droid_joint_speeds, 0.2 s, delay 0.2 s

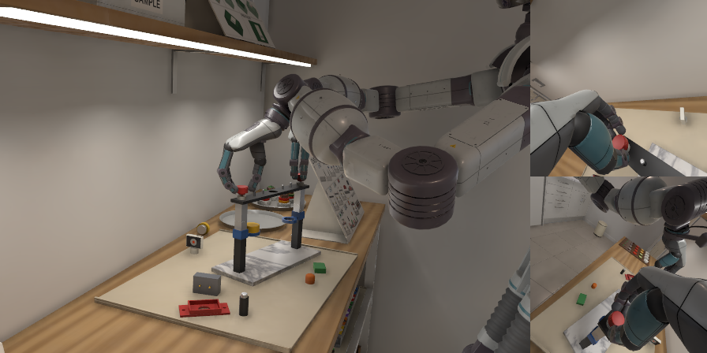R joints 89 32 -81 100 96 -61 -30, 619 77 1069, 1 1 -100, -5 100 1, 26, tips 21 35 154, 34 81 155, 9 81 155. L joints 61 49 -44 111 31 -102 73, 709 321 1067, 0 -1 -100, -80 -60 0, 28, tips 22 -34 154, 34 -81 155, 9 -82 155. Torso joints 544. Base. Camera 303 1468 1327, 28 -94 -19, -95 -30 5

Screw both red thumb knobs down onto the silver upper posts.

[0.08, 0.12, -0.17, 0.38, -1.00, 0.25, 1.81, 0.93, 0.006, 0.039, -0.010, -0.005, -0.016, -0.007, 0.000, -0.019, -0.010, -0.09, 0.29, 0.06, 0.01, 0.50, 0.89, -1.08, 0.93, 0.001, -0.043, -0.008, -0.005, 0.021, -0.007, 0.000, 0.023, -0.007, 0.001, 0.000, 0.000, 0.00]
